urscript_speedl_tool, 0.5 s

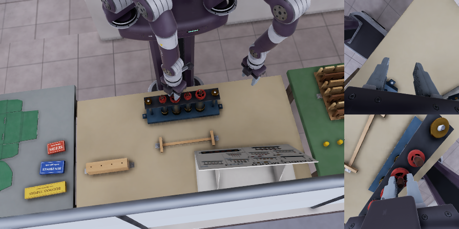R -55 1181 612, -2 100 -2, -79 -1 61, 23. L 282 1232 713, 0 100 0, 61 0 -79, 50. Base. Camera 2162, -5 91 40, 100 5 0

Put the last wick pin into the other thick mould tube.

speedl(in_tool([0.028, 0.011, -0.110, 0.01, -0.02, 0.00]), a=5) # right
rq_move(121) # right
speedl(in_tool([0.000, 0.000, 0.000, 0.00, 0.00, 0.00]), a=5) # left
rq_move(120) # left
set_base([0.000, 0.000, 0.000])
